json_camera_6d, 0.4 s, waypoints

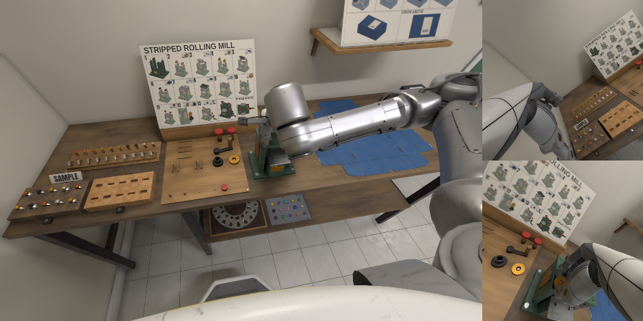R 76 -64 598, 0 63 78, 3 -78 63, 15, tips 16 36 134, 26 68 135, 5 67 135, -11 46 60. L -569 -76 258, 0 62 78, 16 77 -62, 104, tips 9 10 133, 25 -112 135, 6 -113 135, -11 -113 131. Base. Head -9 51. Camera 601, 0 -62 -78
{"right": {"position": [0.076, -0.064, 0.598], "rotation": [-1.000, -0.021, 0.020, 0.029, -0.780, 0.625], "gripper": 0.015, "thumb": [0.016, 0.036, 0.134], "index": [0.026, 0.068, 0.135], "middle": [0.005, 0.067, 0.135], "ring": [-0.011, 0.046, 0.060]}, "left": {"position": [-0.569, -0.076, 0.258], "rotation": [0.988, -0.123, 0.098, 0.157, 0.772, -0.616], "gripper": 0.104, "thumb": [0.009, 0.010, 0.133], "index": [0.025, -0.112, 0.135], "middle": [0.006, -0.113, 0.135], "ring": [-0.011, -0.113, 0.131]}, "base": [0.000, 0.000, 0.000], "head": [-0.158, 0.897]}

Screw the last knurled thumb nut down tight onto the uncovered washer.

{"right": {"position": [0.076, -0.066, 0.598], "rotation": [-0.817, 0.451, -0.360, -0.577, -0.636, 0.513], "gripper": 0.017, "thumb": [0.016, 0.035, 0.134], "index": [0.027, 0.069, 0.135], "middle": [0.006, 0.067, 0.135], "ring": [-0.011, 0.046, 0.060]}, "left": {"position": [-0.568, -0.076, 0.257], "rotation": [0.988, -0.124, 0.097, 0.157, 0.772, -0.616], "gripper": 0.104, "thumb": [0.009, 0.010, 0.133], "index": [0.025, -0.112, 0.135], "middle": [0.006, -0.113, 0.135], "ring": [-0.011, -0.113, 0.131]}, "base": [0.000, 0.000, -0.001], "head": [-0.157, 0.896]}
